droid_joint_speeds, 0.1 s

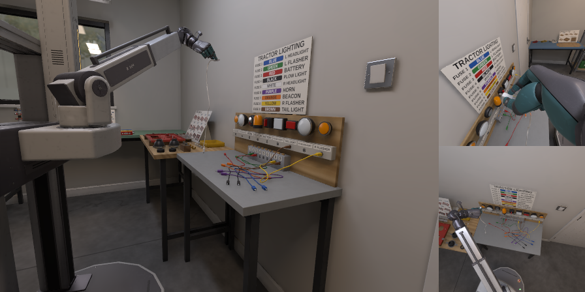R joints -53 119 239 -58 -104 122, 600 424 1355, 69 14 -71, 21 -98 1, 0, tips 18 39 122, 16 60 122, 7 32 70, -8 29 64, -17 31 57. Torso joints 634. Base. Camera 334 -853 1074, 23 96 -17, 97 -23 2

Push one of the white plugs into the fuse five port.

[0.00, 0.18, 0.081, -0.04, -0.09, -0.16, 1.00, 0.000, 0.000, 0.000, 0.000, 0.000, 0.000, 0.000, 0.000, 0.000, 0.000, 0.000, 0.000, 0.000, 0.000, 0.000, 0.000, 0.000, 0.000, 0.00]
